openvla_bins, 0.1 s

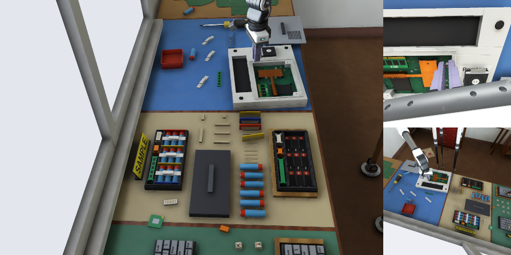R 237 -260 1466, 7 72 69, -21 -67 72, 8. Base. Camera 1679, -8 -72 -69

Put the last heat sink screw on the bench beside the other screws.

125 120 136 132 153 153 0 128 128 128
